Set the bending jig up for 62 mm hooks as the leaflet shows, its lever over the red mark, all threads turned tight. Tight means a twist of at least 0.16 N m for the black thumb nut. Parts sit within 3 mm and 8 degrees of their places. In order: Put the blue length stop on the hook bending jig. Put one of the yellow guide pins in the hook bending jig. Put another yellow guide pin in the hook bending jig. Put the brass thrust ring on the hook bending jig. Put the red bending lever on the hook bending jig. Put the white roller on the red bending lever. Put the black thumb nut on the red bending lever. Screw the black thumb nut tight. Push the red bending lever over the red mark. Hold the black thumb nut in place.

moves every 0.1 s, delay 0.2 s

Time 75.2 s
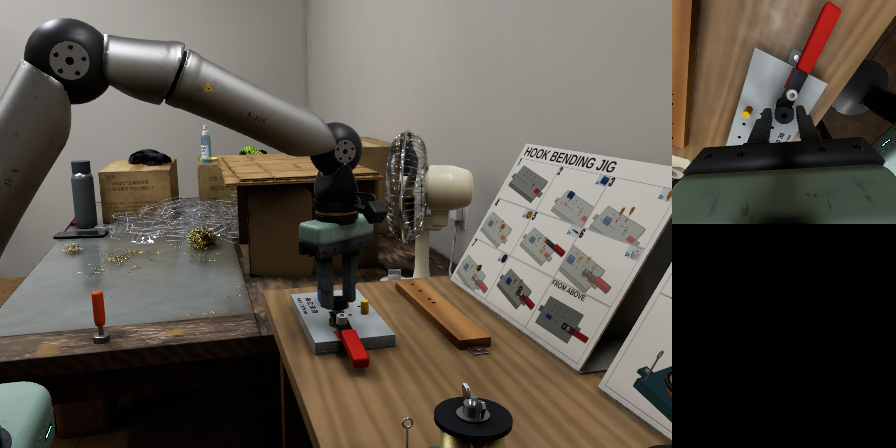C512 R501580476501600500442500419035e422491444

R500500500499445501500
R500500500500445500500
R500500500500445500500
R500500499500445500500
R500500501500446500500e506502487
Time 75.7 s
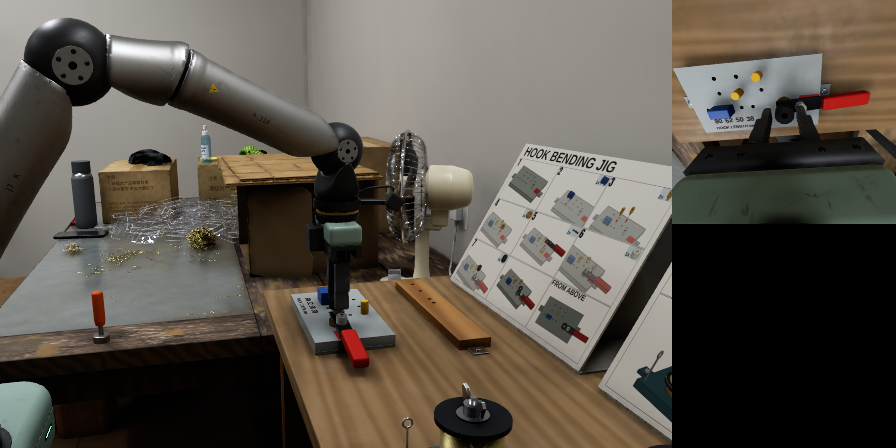C512 R501580476500600500532500405035e424492440

R500500500500446500500
R500500500500445500500
R500500500500445500500
R500500500500445500500
R500500500500445500500
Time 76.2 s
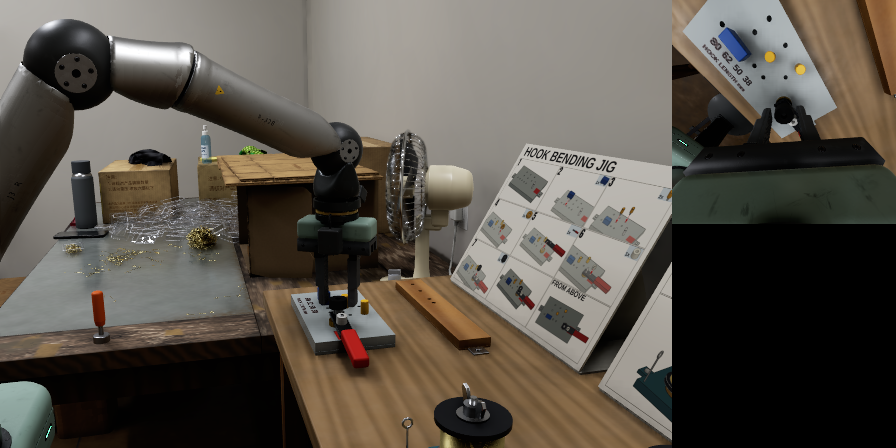C512 R501580476500600500600500490035e427493433

R500500500500445500500
R500501500500445500500
R500501500500445500500
R500500500500445500500
R500500500500445500500
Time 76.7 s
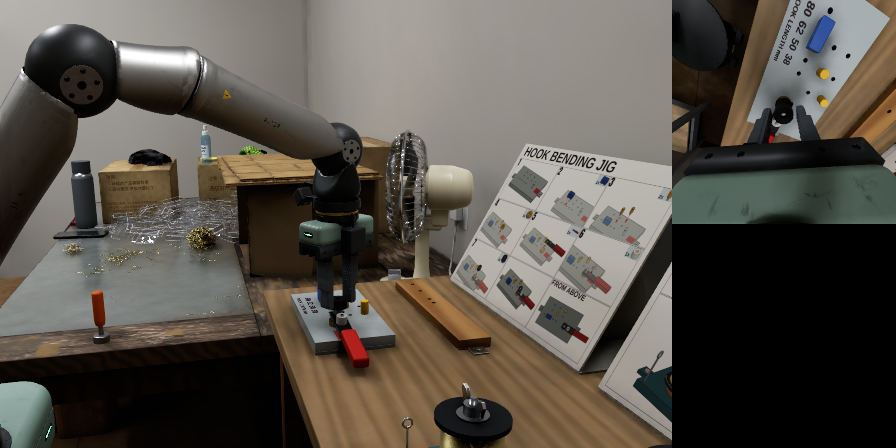C512 R501580476500600500558500581035e430495426

R500500500500445500500e509509484
R500500500500445500500
R501500500500449500500
R500500500500469500500
R500500500500489500500
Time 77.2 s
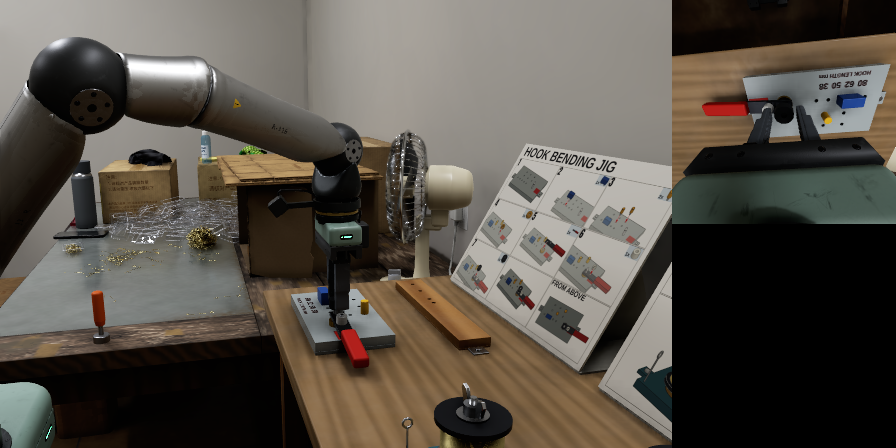C512 R501580476500600500460500592035e435499419

hold
hold
R500500500500501500480
hold
hold
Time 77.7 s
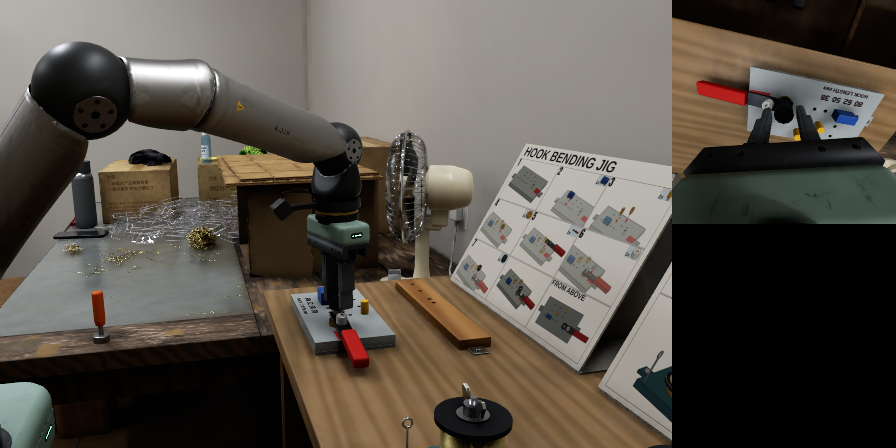C512 R501580476500600500452500587035e435500418

hold
R500500500500504500500
R500500500500523500500
R500500500500544500500
R500500500500553500500
R500500500500555500500
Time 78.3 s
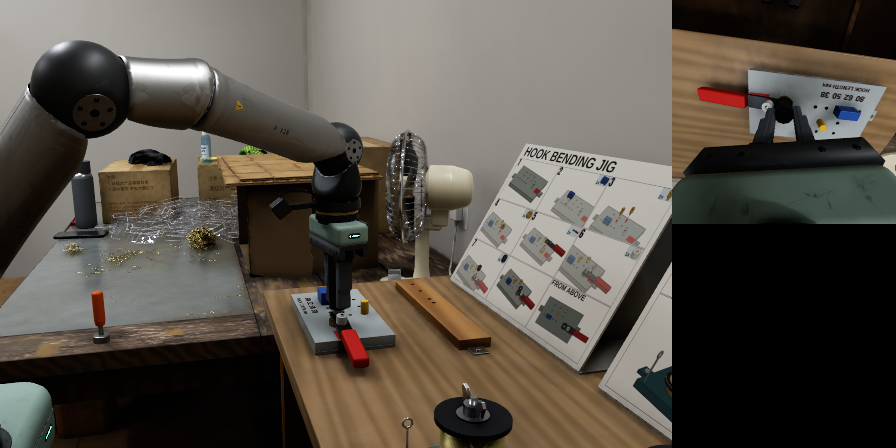C512 R501580476500600500474500597025e434498421

R500500500500555500500
R500500500500555500500
R500500501500555500500
R500500501500555500500
R500500501500555500500
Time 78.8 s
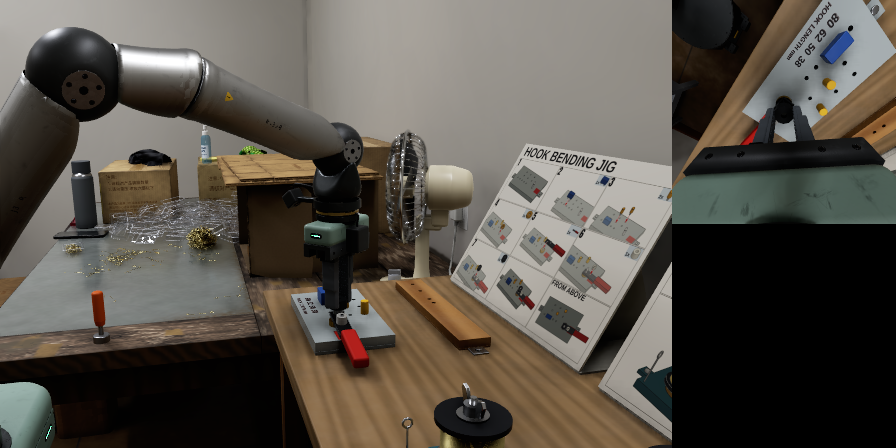C512 R501580476500600500563500578025e430495427

R500500501500555500500
R500500501500555499500
R500500501500555499500
R500500501500555500500
R501500501500555500500
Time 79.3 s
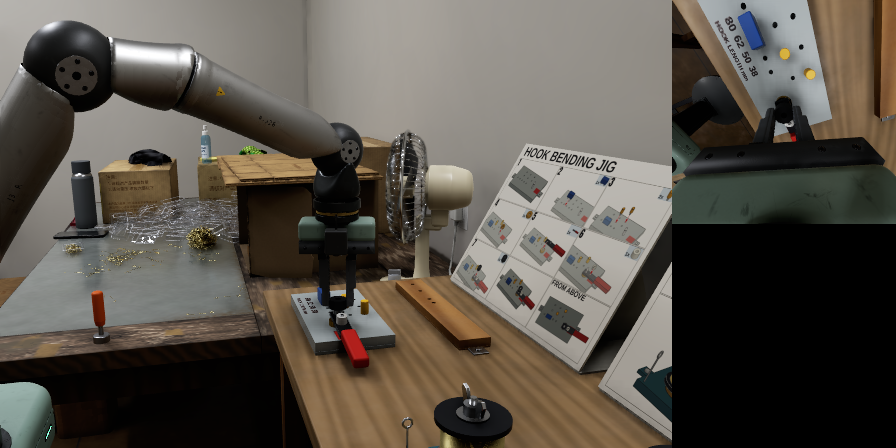C512 R501580476500600500599500484025e426493433

R501500501500555500500
R501500501500555499500
R501500501500555499500
R501500500500555500500e498499507
R501500500500555500500
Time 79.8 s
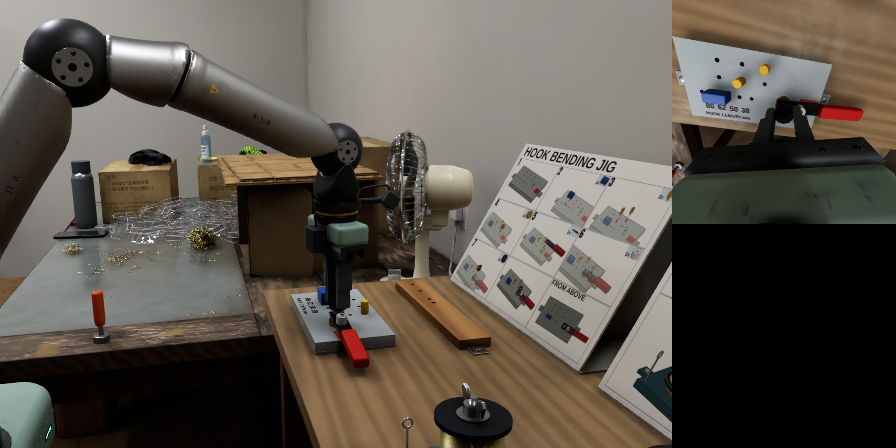C512 R501580476500600500536500407025e424492439

R501500500500555500500
R501500500499555500500
R501500500499555500500
R501500500500555500500
R501500500500555500500
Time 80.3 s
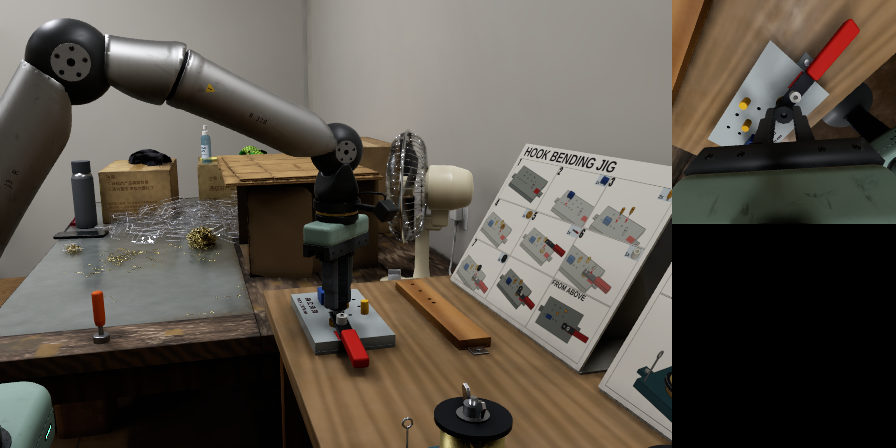C512 R501580476500600500429500430025e422491445

R501500500499555500500
R500500500499555500500
R500500500500555500500
R500500500500554500500
R500500500499554500500
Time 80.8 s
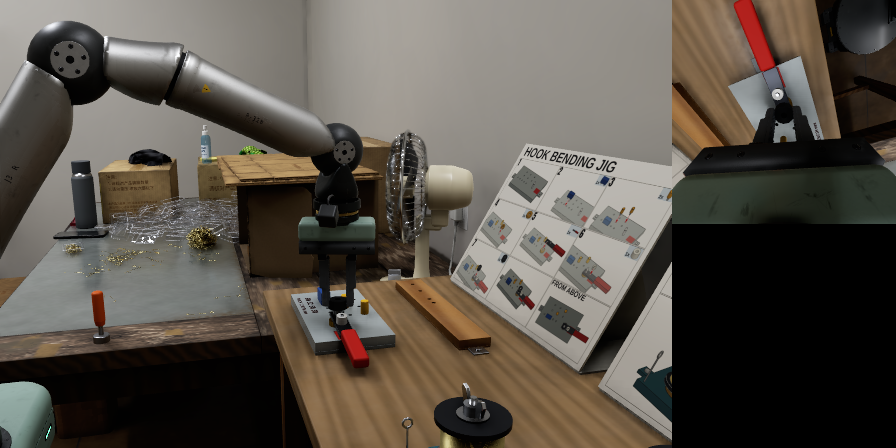C512 R501580476500600500404500526025e420492451

R500500500500551500500
R500500500500532500500
R500500500500511500500
R500500500500502500500
hold
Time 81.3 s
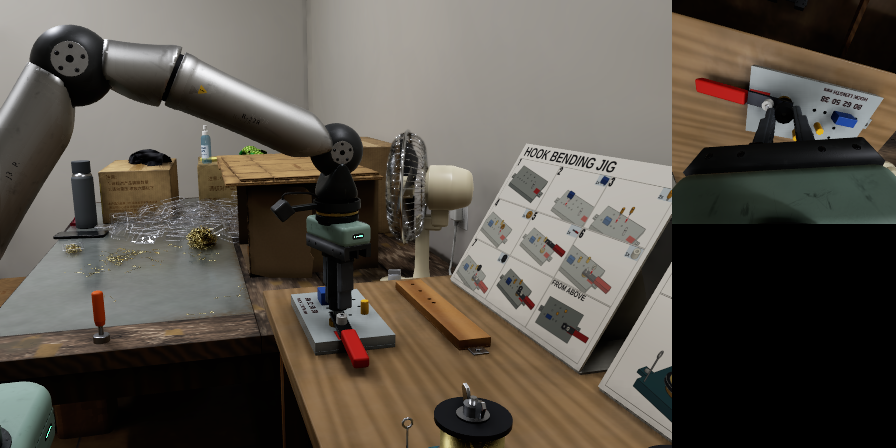C512 R501580476500600500452500588025e418492455

hold
R500500500500500500510
hold
hold
hold
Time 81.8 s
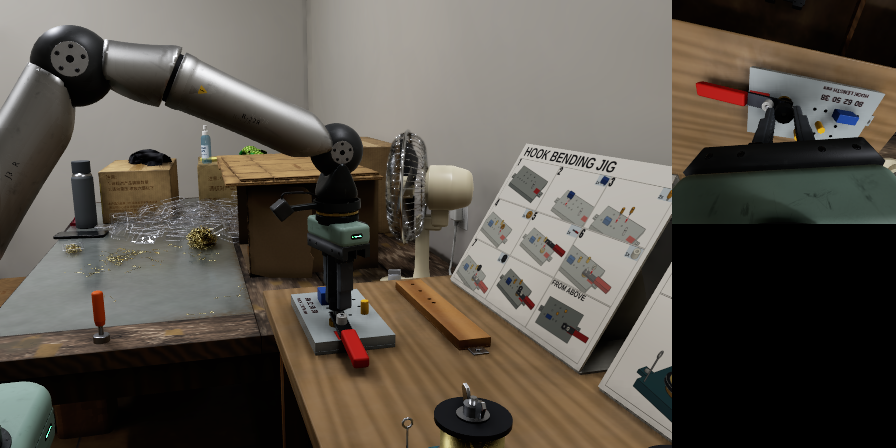C512 R501580476500600500452500588035e418492455

R500500500500496500500
R500500500500477500500
R500500500500456500500
R500500500500446500500
R500500500500445500500e505499486
R500500500500445500500
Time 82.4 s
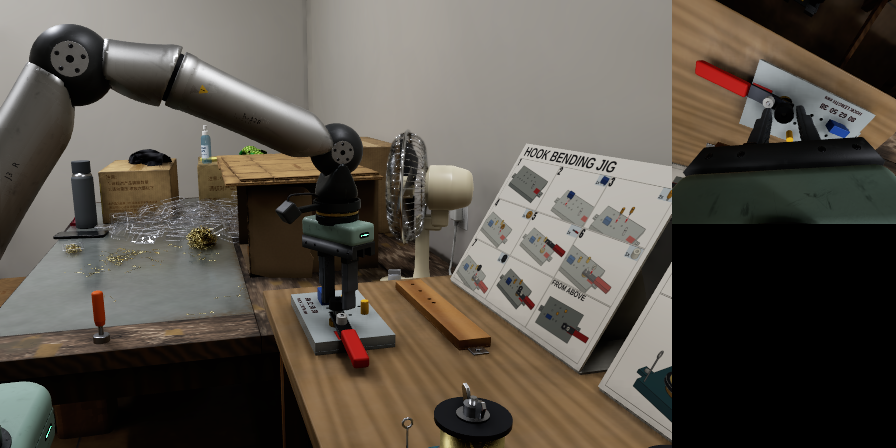C512 R501581476500600500419500558035e419492452

R500500499500445500500
R500500500500445500500
R500500500500445501500
R500500500500445501500
R500501500500446500500
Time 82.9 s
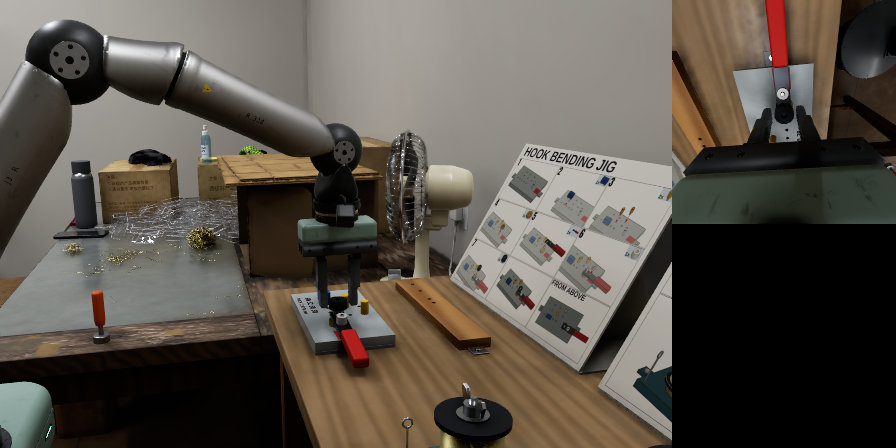C512 R501580476500600500409500458035e421491446

R500500500500445500500
R500500501500445500500
R500500500500445500500
R500500499500445500500
R500500500500445500500
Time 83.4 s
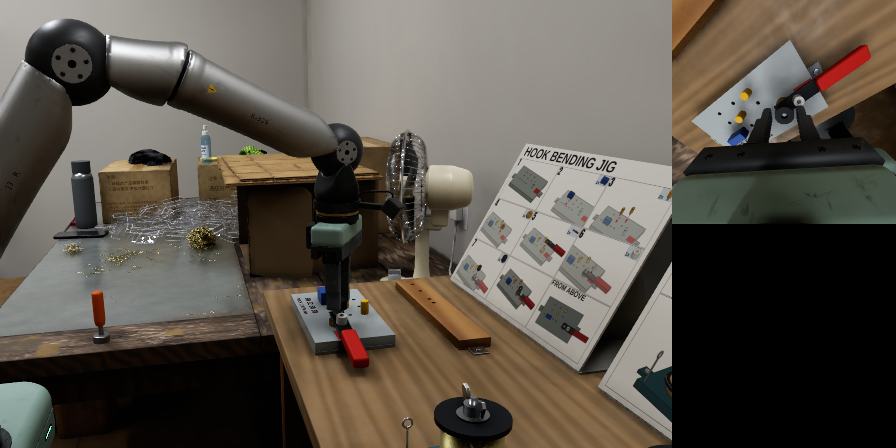C512 R501581476500600500490500400035e423492441

R500500500500445500500
R500500500500445500500
R500500500500446500500
R500500500500445500500
R500500500500445500500e507504487
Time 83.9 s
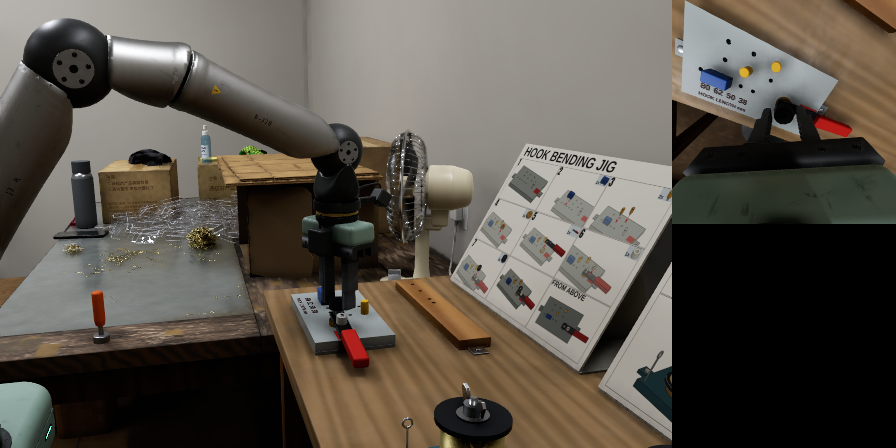C512 R501581476500600500575500434035e425492437

R500500500500445500500
R500500500500445500500
R500500500500445500500
R500501500500445500500
R500500500500445500500
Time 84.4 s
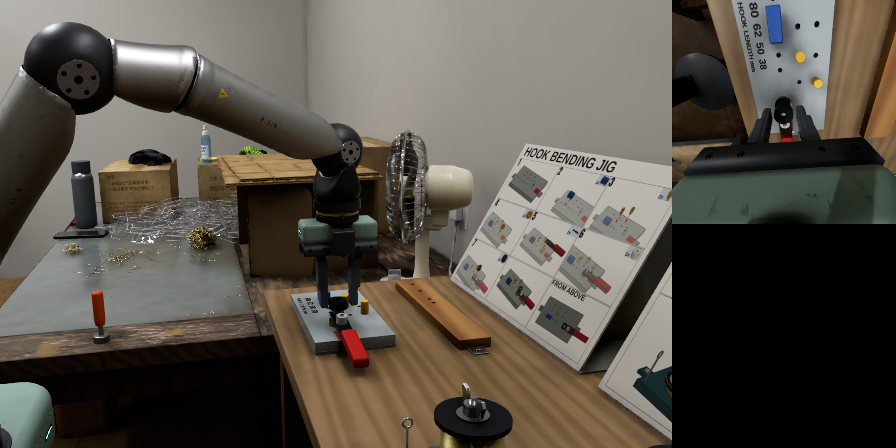C512 R501580476500600500591500542035e429494429

R500500500500445500500
R500500500500445500500
R500500500500446500500
R500500500500446500500e510509484
R500500500500449500500
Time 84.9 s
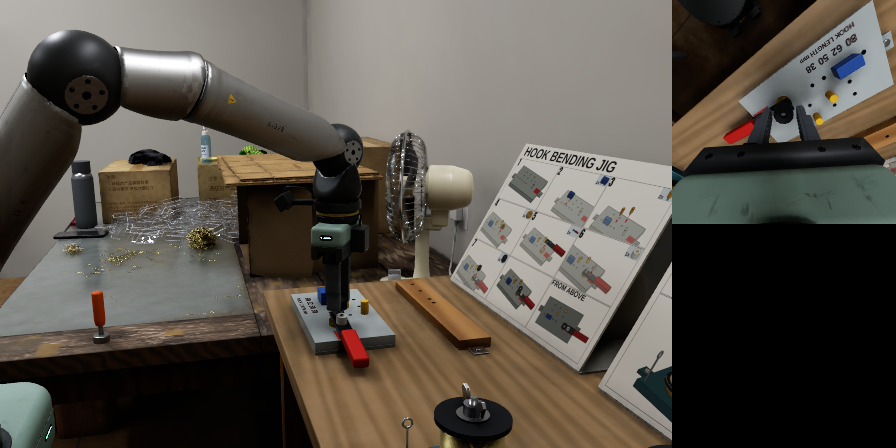C512 R501581476500600500520500598035e432497424

R500500500500468500500
R500500500500489500500
hold
hold
R500500501500500500480
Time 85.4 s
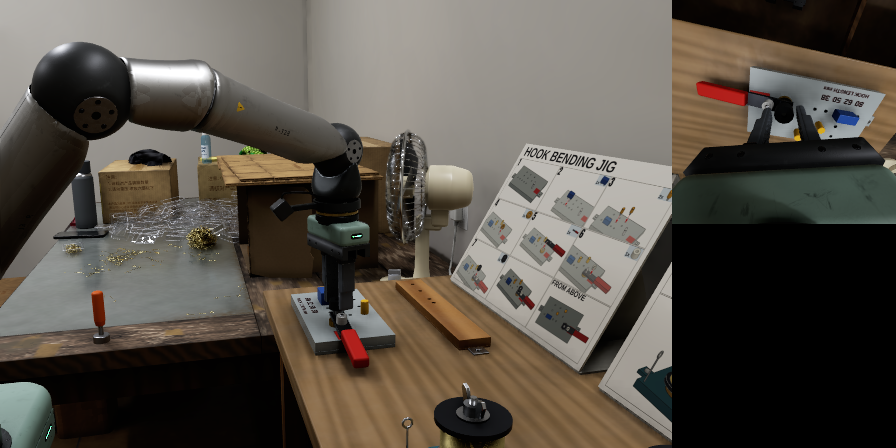C512 R501580476500600500452500588035e435500418

hold
hold
hold
R500500500500504500500
R500500500500523500500
R500500500500544500500
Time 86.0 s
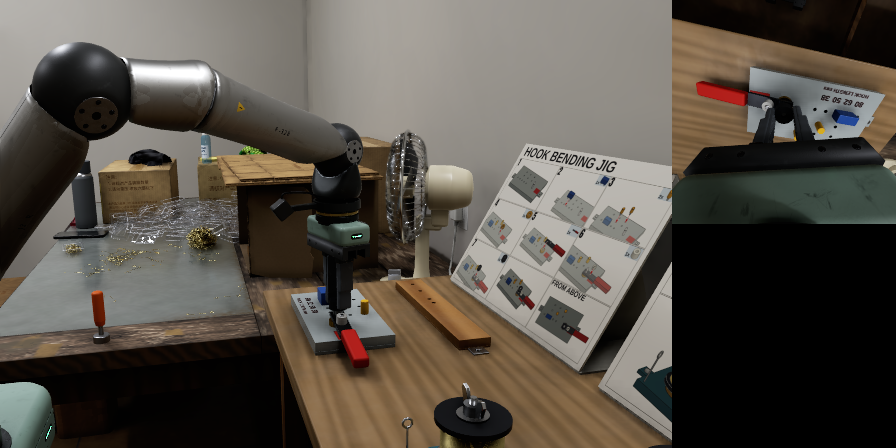C512 R501580476500600500452500588025e436500418

R500501500500554500500
R500501500500555500500
R500501500500555500500
R500501500500555500500
R500501500500555500500
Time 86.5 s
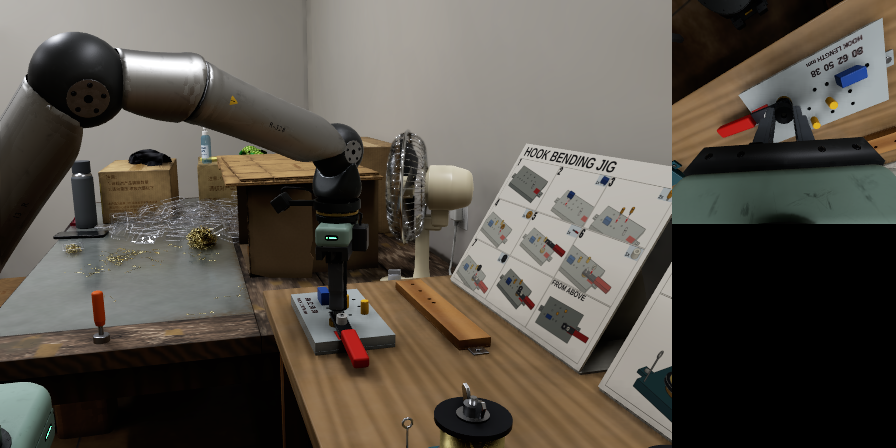C512 R501580476500600500526500597025e432497424

R500501500500555499500
R500501501500555499500
R500501501500555500500
R500501501500555500500
R500501501500555500500
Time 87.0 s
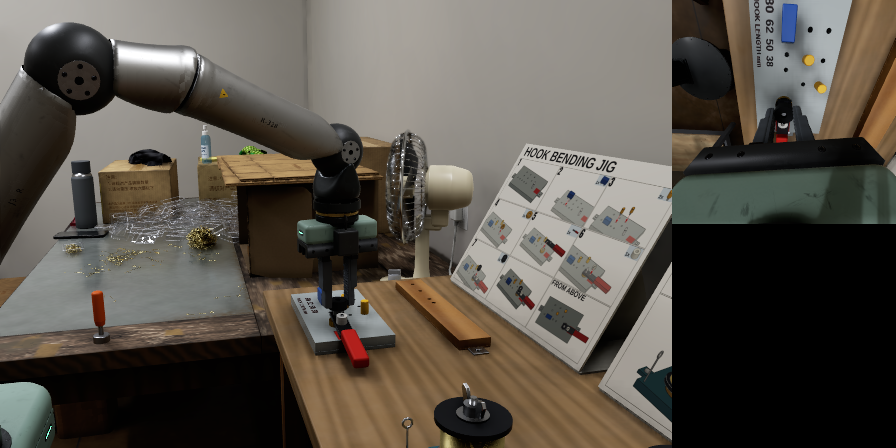C512 R501581476500600500599500515025e427493432

R500501501500555500500
R501501501500555500500
R501501500500554499500
R501501500500554499500
R501501500500555500500
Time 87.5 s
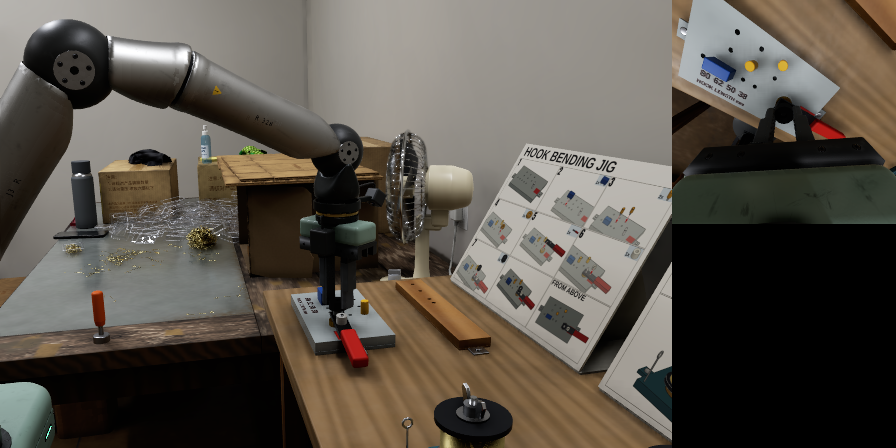C512 R501581476500600500563500422025e424492438

R501501500500555500500e498499507
R501501500500555500500
R501501500500555500500
R501501500499555500500
R501501500499555500500
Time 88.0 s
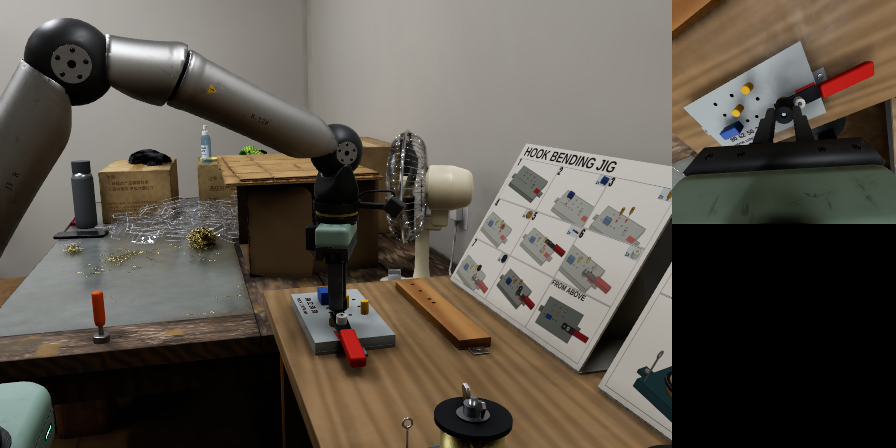C512 R501581476500600500474500403025e423491442

R501501500500555500500
R501501500500556500500
R500501500499556500500
R500501500500555500500
R500501500500555500500
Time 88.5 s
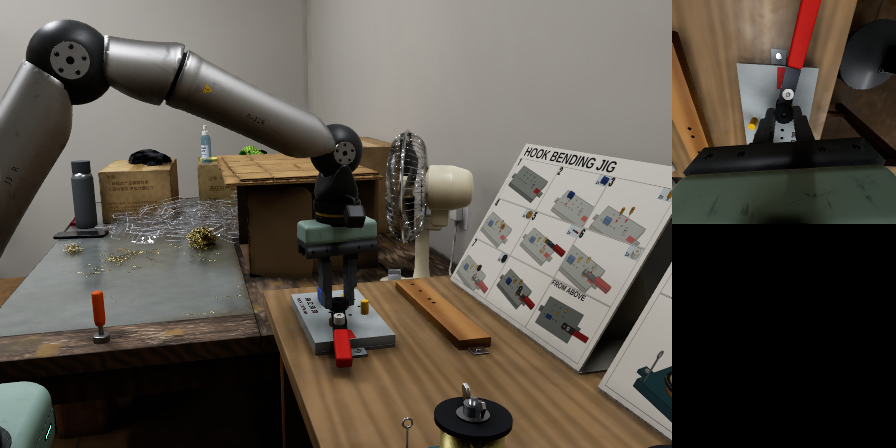C512 R501581476500600500401500485025e420491449

R500501500499555500500
R500501500500555500500
R500501500500551500500
R500501500500532500500
R500501500500511500500
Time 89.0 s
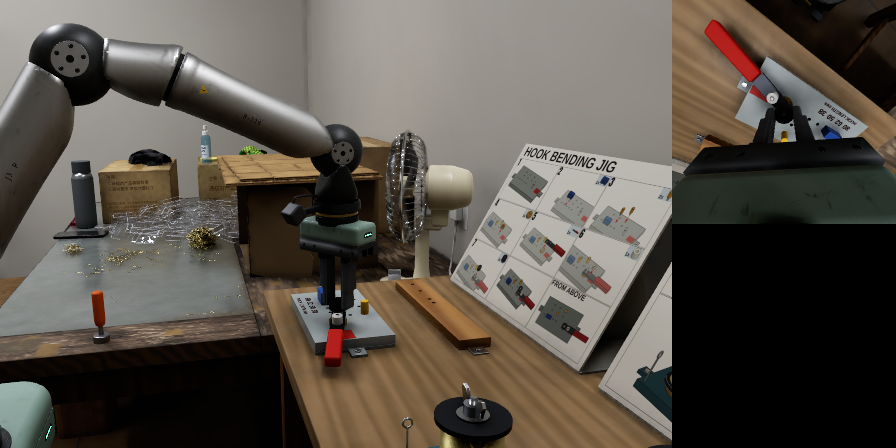C512 R501581476500600500429500571025e419492453

hold
hold
R500501500500500500510
hold
R500500500
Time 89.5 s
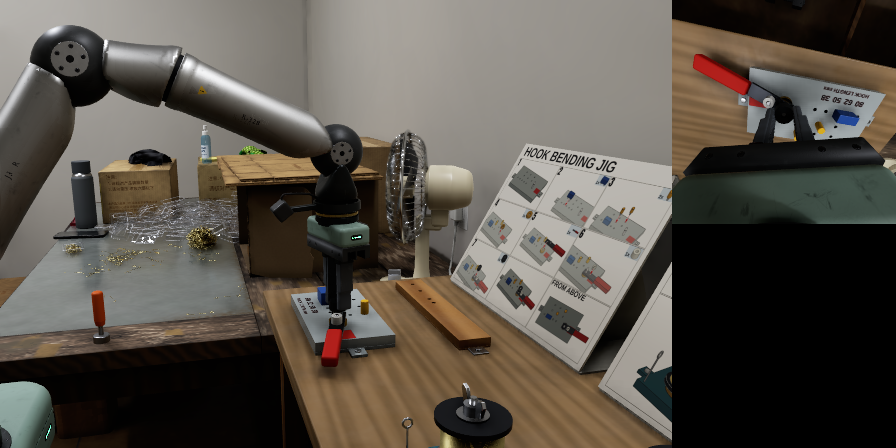C512 R501581476500600500452500588025e418492455

hold
R500500500500487500500
R500500500500465500500
R500500500500450500500
R500500500500446500500
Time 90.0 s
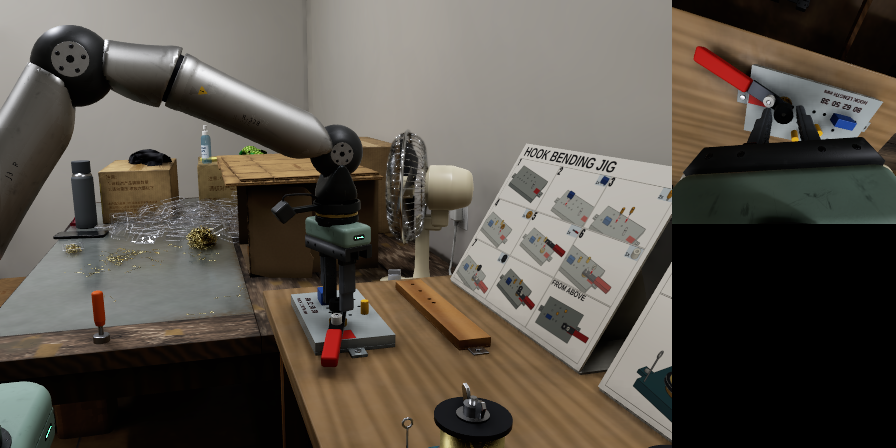C512 R501581476500600500439500580035e418492455

R500500500500445500500e505499487
R500500500500445500500
R500500500500445500500
R500500500500445500500
R500500500500445500500
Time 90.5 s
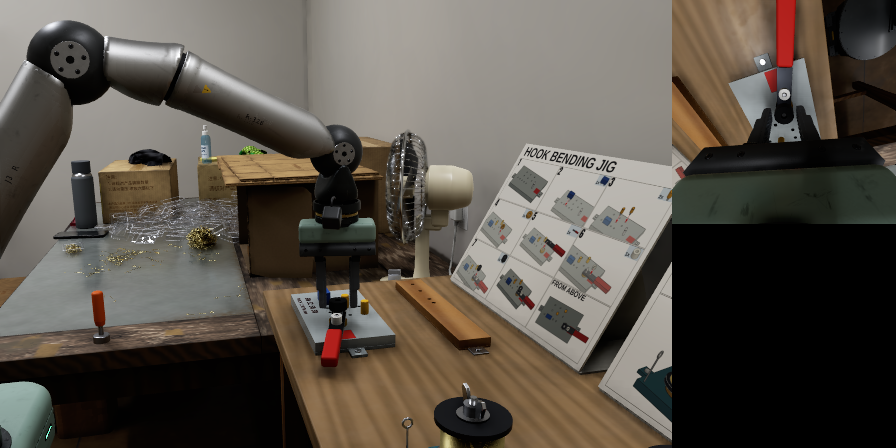C512 R501581476500600500402500479035e421491448

R500500500500445500500
R500500500500445501500
R500500500500445501500
R500500500500445500500
R500500500500445500500
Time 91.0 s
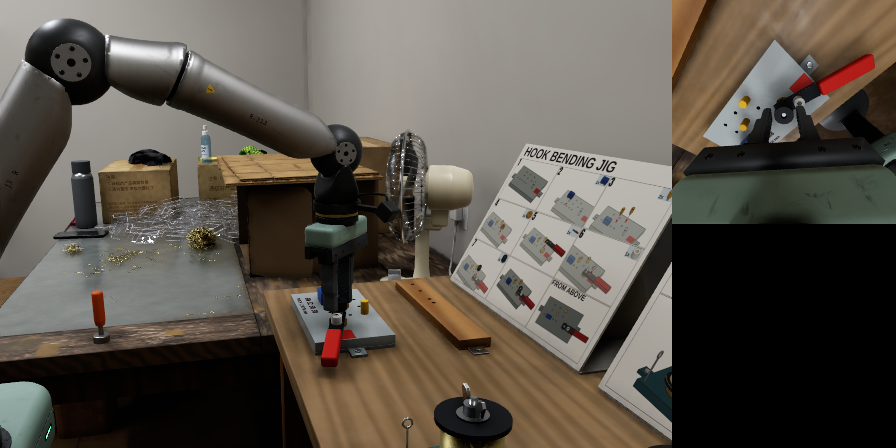C512 R501581476500600500470500405035e423492443

R500500500500445500500
R500500500500445500500
R500500500500445500500
R500500500500445500500
R500500500500445500500e506503487
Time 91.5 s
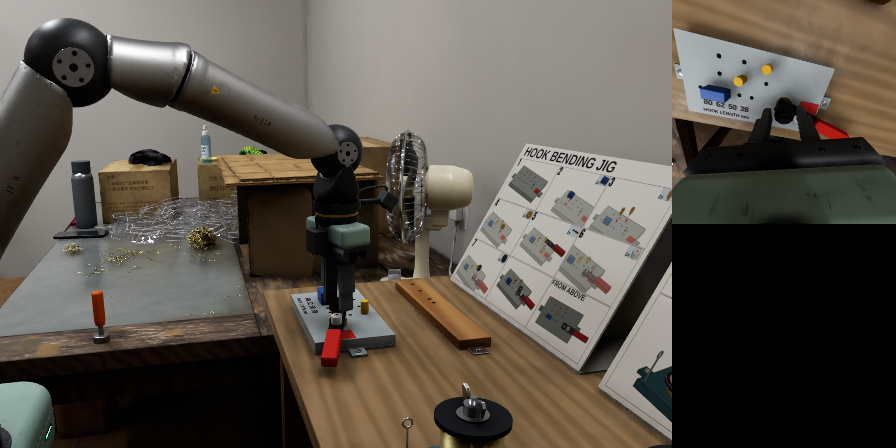C512 R501581476500600500568500426035e425492437

R500500500500446500500
R501500500500445500500
R500500500500445500500
R500500500500445500500
R500501500500445500500
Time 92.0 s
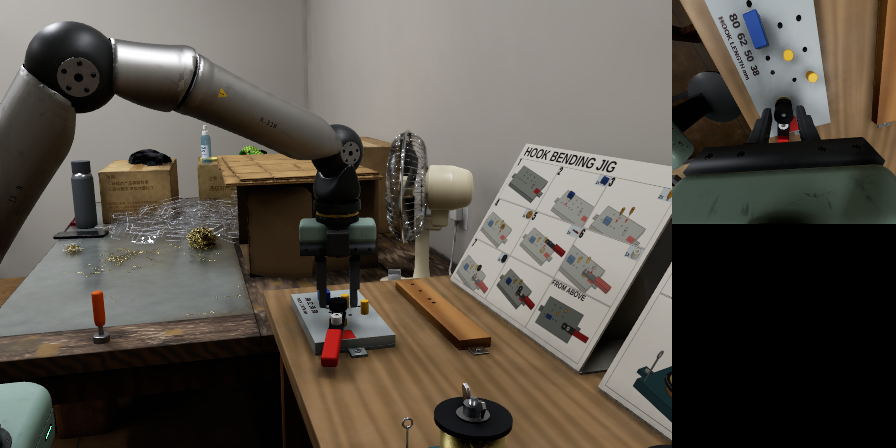C512 R501581476500600500598500522035e428494431

R500500500500445500500
R500500500500445500500
R500500500500445500500
R500500500500446500500e509508484
R500500500500445500500
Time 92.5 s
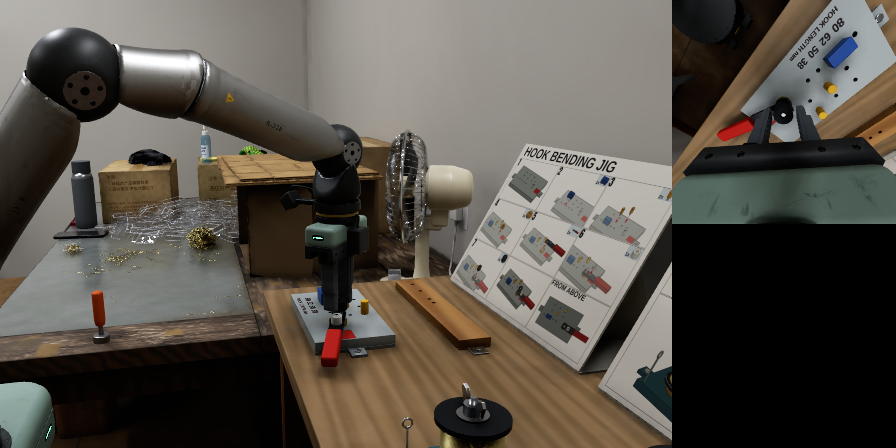C512 R501581476500600500540500592035e431496426

R501501499500445500500
R500500500500458500500
R500500500500480500500
hold
hold
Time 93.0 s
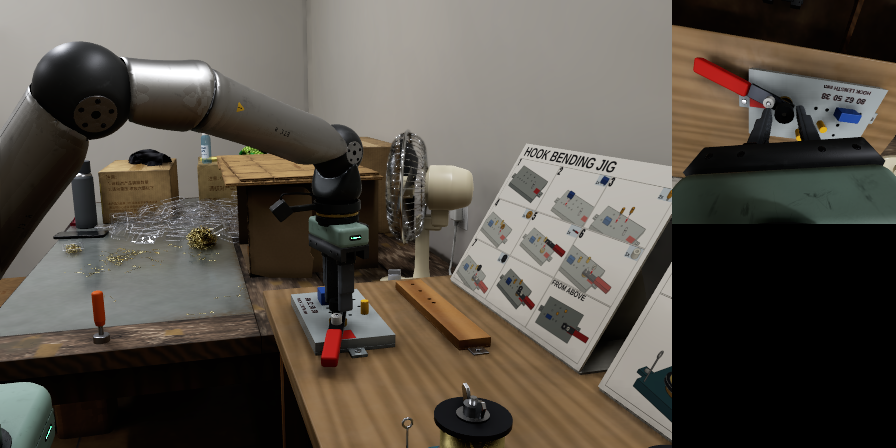C512 R501581476500600500452501588035e435500418

hold
R499500500500500500480
hold
R500500500
hold
R500500500500512500500
R500500500500533500500
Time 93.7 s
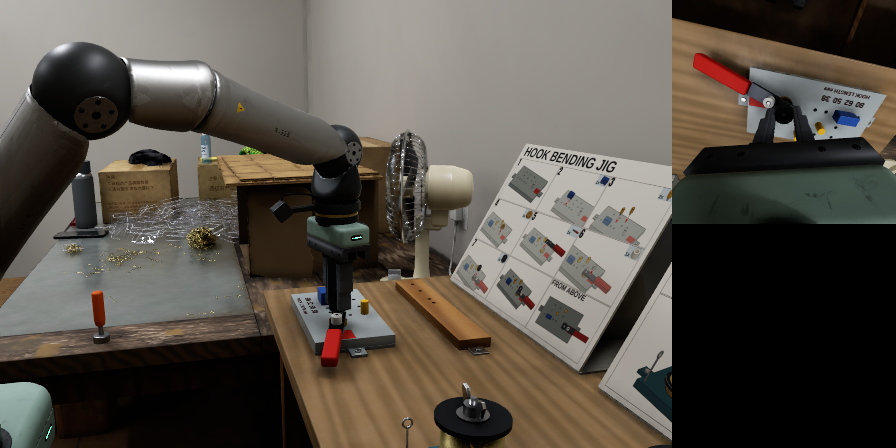C512 R501581476500600500452501588025e435500418

R500500500500547500500
R500500500500552500500
R500500500500552500500
R500500500500552500500
R500500500500552500500
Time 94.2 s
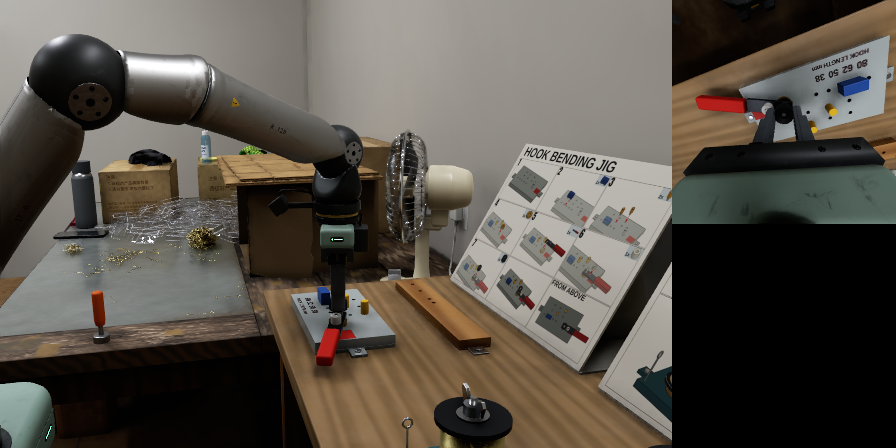C512 R501581476500600500512500599025e433497423

R500500500500552500500
R500500501500552499500
R500500501500552499500
R500500501500552500500
R500500501500552500500
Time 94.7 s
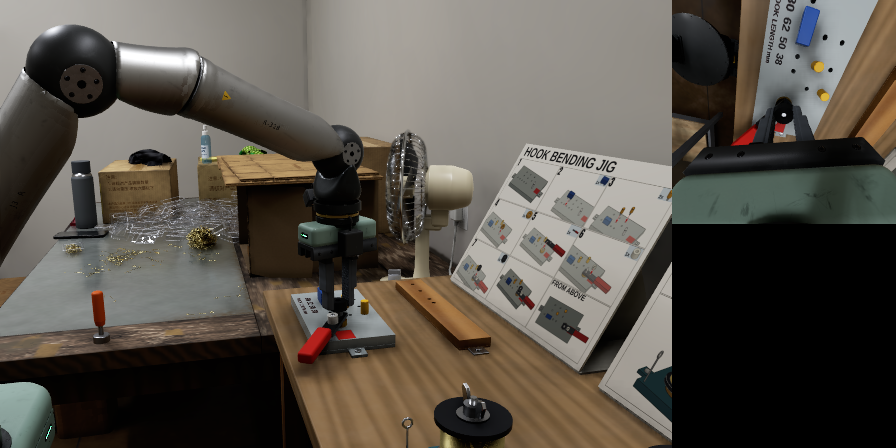C512 R501581476500600500593500536025e428494431

R500500501500552499500
R500500501500552499500
R501500501500552500500
R501500501500552500500
R501500501500552499500
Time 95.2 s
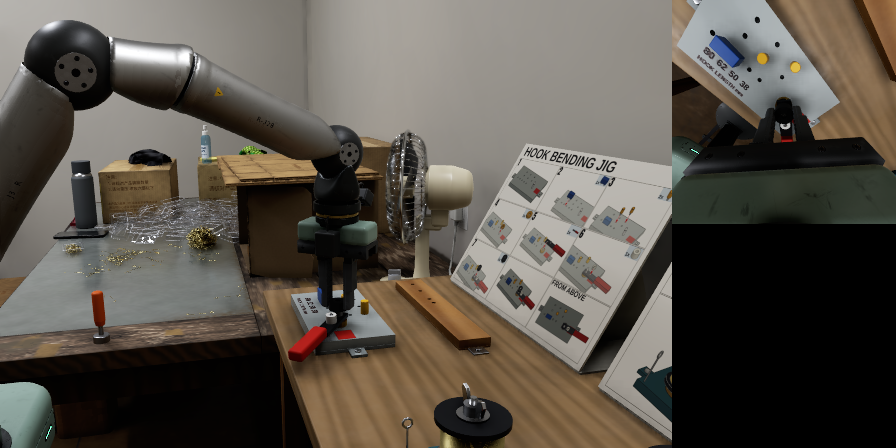C512 R501581476500600500586500450025e426493436

R501500500500552499500
R501500500500552500500
R501500500499552500500e498499506
R501500500499552499500
R501500500500552499500
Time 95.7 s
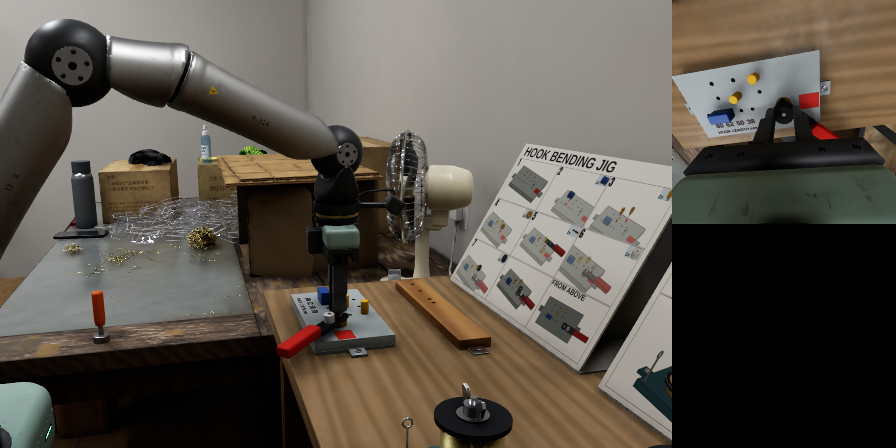C512 R501581476500600500495500400025e423492442

R501500500500552500500
R501500500499552500500
R501500500499552500500
R501500500500552500500
R500500500499552500500
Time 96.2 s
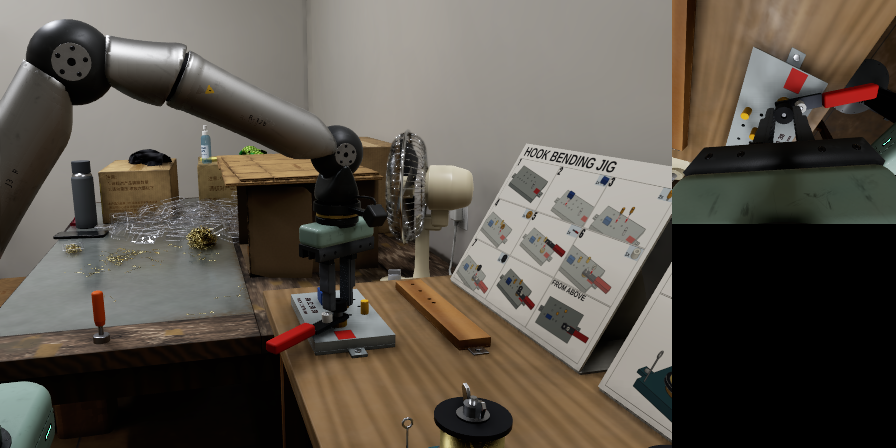C512 R501581476500600500420500441025e422491446

R500500500499552500500
R500500500500552500500
R500500500500552500500
R500500500500540500500
R500500500500519500500
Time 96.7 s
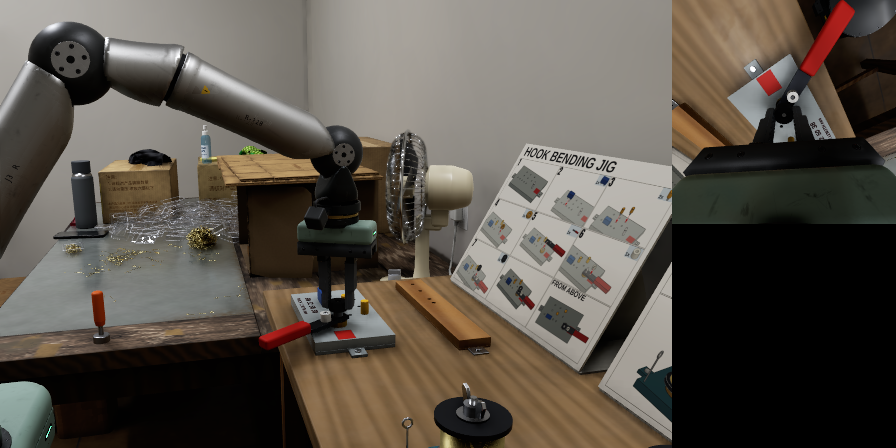C512 R501581476500600500406500534025e420492451

R500500500500505500513
hold
hold
hold
hold
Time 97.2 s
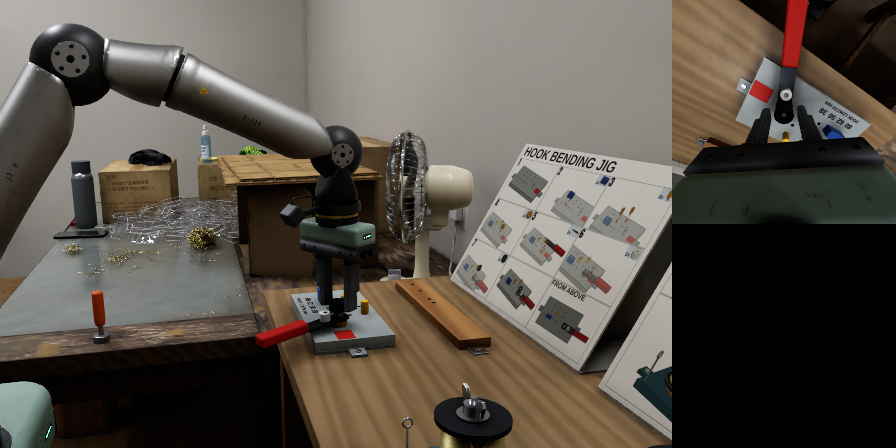C512 R501581476500600500425500566038e419492453

hold
R500496500
R499492499
R493490498499496500500
R484491496498491499500
R470496492497484498500
R459502488495478497462
